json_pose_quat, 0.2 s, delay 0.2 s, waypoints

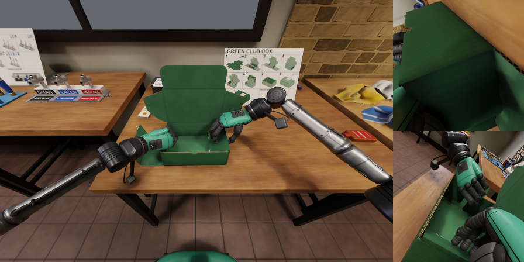R 504 -95 68, -9 23 -97, 3 97 23, 34, tips 15 21 125, 21 69 125, 4 70 125, -13 67 122, -28 67 109. L 554 115 56, 92 -1 -38, 2 100 1, 0, tips 17 -38 106, 19 -52 108, 7 -45 63, -10 -43 56, -22 -42 50. Base. Head 0 32. Camera 180 -1 440, 71 0 -70, 0 -100 0
{"right": {"position": [0.504, -0.095, 0.068], "rotation": [0.046, -0.010, -0.992, -0.117], "gripper": 0.034, "thumb": [0.015, 0.021, 0.125], "index": [0.021, 0.069, 0.125], "middle": [0.004, 0.070, 0.125], "ring": [-0.013, 0.067, 0.122], "little": [-0.028, 0.067, 0.109]}, "left": {"position": [0.554, 0.115, 0.056], "rotation": [0.556, 0.012, 0.831, 0.001], "gripper": 0.000, "thumb": [0.017, -0.038, 0.106], "index": [0.019, -0.052, 0.108], "middle": [0.007, -0.045, 0.063], "ring": [-0.010, -0.043, 0.056], "little": [-0.022, -0.042, 0.050]}, "base": [0.000, 0.000, 0.000], "head": [-0.001, 0.564]}

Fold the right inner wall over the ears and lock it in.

{"right": {"position": [0.503, -0.096, 0.057], "rotation": [0.047, -0.010, -0.992, -0.120], "gripper": 0.016, "thumb": [0.016, 0.035, 0.122], "index": [0.021, 0.063, 0.124], "middle": [0.004, 0.067, 0.124], "ring": [-0.013, 0.065, 0.122]}, "left": {"position": [0.556, 0.115, 0.045], "rotation": [0.572, 0.013, 0.820, 0.001], "thumb": [0.020, -0.055, 0.095], "index": [0.023, -0.035, 0.096], "little": [-0.021, -0.042, 0.050]}, "head": [-0.007, 0.567]}
